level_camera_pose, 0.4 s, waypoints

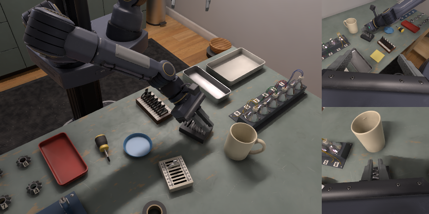R 182 604 507, 70 63 -33, -55 20 -81, 11. L 125 382 878, -8 54 -84, -99 2 11, 110. Camera 666, 4 72 69, 100 -5 0
R545651377570563467445520419011 L531596469492554416401502511110

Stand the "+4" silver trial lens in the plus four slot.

R545648377571563467445520419000
